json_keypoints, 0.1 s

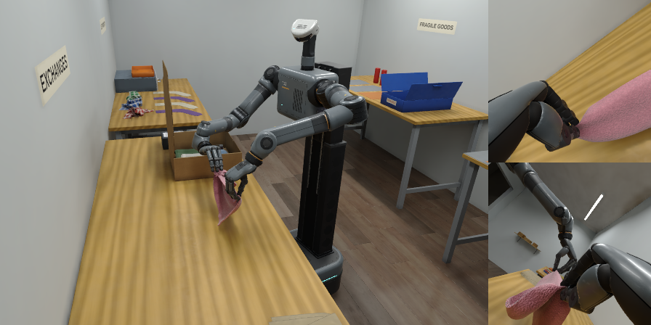R 607 172 207, 10 77 -62, 9 62 78, 0, tips 16 34 123, 24 49 124, 6 49 125, -13 48 121. L 651 397 207, -1 0 -100, -99 15 1, 0, tips 17 -34 123, 24 -50 125, 6 -49 125, -13 -48 121. Base. Camera 1207 1431 860, -45 -79 -41, -87 49 1
{"right": {"points": [595.7, 79.2, 281.5, 606.4, 166.0, 198.8, 608.1, 178.4, 214.4], "thumb": [16.3, 34.4, 122.8], "index": [23.6, 49.0, 124.3], "middle": [5.6, 48.6, 125.1], "ring": [-12.6, 47.6, 121.2]}, "left": {"points": [651.6, 397.1, 327.1, 640.8, 398.2, 207.2, 660.6, 395.2, 207.0], "thumb": [17.2, -33.8, 122.9], "index": [23.7, -49.6, 124.7], "middle": [5.6, -48.6, 124.5], "ring": [-12.6, -47.5, 121.1]}, "base": [0.0, 0.0, 0.000]}

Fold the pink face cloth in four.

{"right": {"points": [622.0, 95.0, 280.3, 635.0, 180.5, 196.5, 637.1, 193.0, 211.9], "thumb": [21.4, 66.4, 107.9], "index": [21.6, 28.3, 113.2], "middle": [5.6, 37.7, 118.8], "ring": [-13.1, 47.5, 121.2]}, "left": {"points": [676.1, 411.4, 324.8, 665.7, 413.0, 204.9, 685.5, 410.0, 204.8], "thumb": [21.4, -66.3, 107.8], "index": [21.6, -27.8, 113.4], "middle": [5.6, -38.1, 118.2], "ring": [-13.1, -48.2, 121.1]}, "base": [0.1, 0.0, 0.000]}
